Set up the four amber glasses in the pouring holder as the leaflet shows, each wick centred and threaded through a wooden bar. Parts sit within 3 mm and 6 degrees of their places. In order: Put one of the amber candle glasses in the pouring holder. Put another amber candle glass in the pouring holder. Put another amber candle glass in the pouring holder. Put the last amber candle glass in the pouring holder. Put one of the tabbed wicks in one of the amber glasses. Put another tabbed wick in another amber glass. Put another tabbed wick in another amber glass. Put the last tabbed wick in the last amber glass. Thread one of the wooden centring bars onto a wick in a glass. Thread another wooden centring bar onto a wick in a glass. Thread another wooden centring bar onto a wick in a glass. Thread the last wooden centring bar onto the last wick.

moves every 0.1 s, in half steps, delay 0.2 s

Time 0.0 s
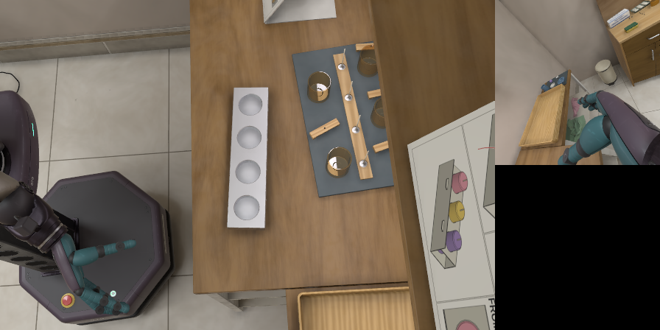C571 R425736280593537498487527405096t515488623i521606624m504606625r487607622l472604602e352631328

hold
Rm500498500
Ri498500500m500481499r500489501l500498501
Ri496500500m500456485r500458494l502476507
Ri495500500m502445462r502436467l506446496
Rm502458456r503449447l507439468
Ri498500500m502482468r502476456l504462454
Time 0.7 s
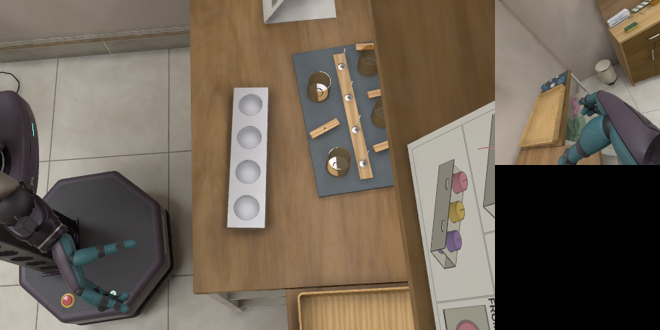C571 R425736280593537498487527405086t515488623i518605624m504573618r487578620l473590608e352631328

Rl502488463
Rm500499494l500500483
Rm500500496r500501495l501500494
Rr500500498
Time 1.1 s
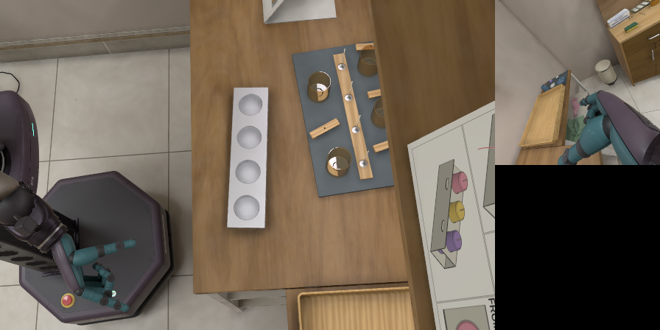C571 R425736280593537498487527405072t515488623i516605624m506544578r490539570l478539563e352631328

R508498499496498501500r500500498
R523496499493496503500r500500499
R544494498486492503500
R565492500481490505500e532508477
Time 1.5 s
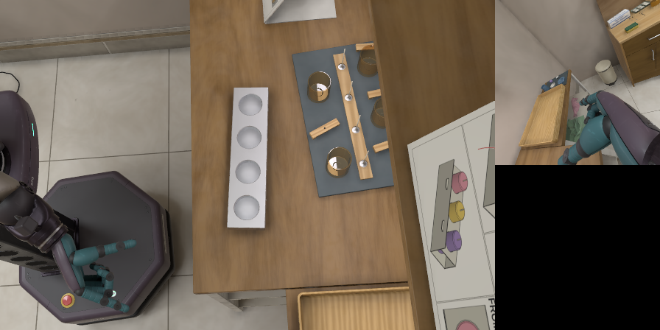C571 R425736280593537498487526404072t515488623i516605624m506544575r490540568l479539559e352631328

R583492504475488508500e541512469
R599494510472486511500e550516463
R612496518469486514500e559520459
R623500529468486517500e567526458
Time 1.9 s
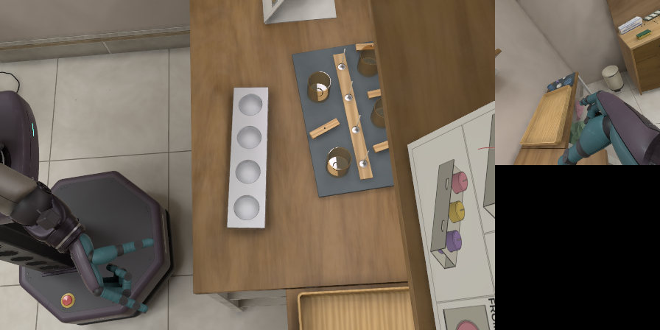C571 R435735280591540499491516402072t515488623i516605624m506544575r490540567l479539559e356632325

R631506543469488519500e576532457
R632516556472490522500e580538458
R628524568476492527500e583544459
R620534580480492531500e584548462
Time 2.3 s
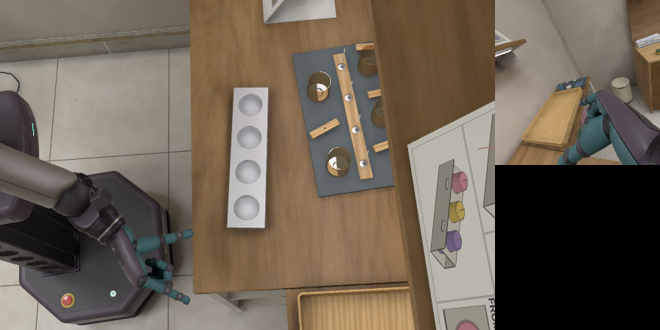C571 R455735285588548498498498400072t515488623i516605624m506544575r490540567l479539559e366636319

R607540591486492536500e583550465
R594548601492492540500e581554470
R578552605498490544500e576554474
R562554609502490544500e571554478
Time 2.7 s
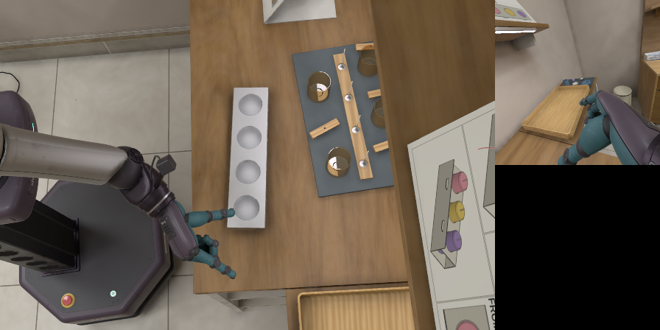C571 R473741297578562495504488401072t515488623i516605624m506544575r490540567l479539559e379643313

R546550606507488545500e562552482
R533546601510488541500e554548485
R523538590510488537500e545542489
R515532576510488530500e538536492
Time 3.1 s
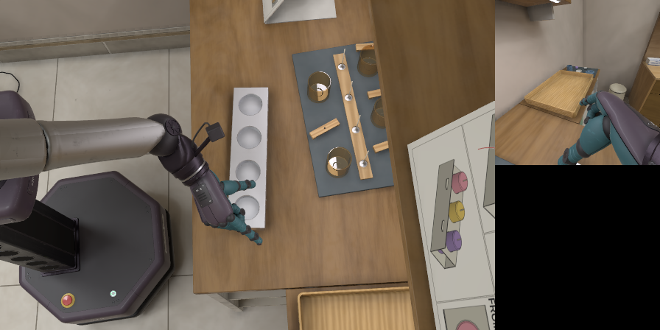C571 R484751315560580501512492401072t515488623i516605624m506544575r490540567l479539559e393653309

R508522559509490522500e528528495
R504514537506492515500
R501506519
hold
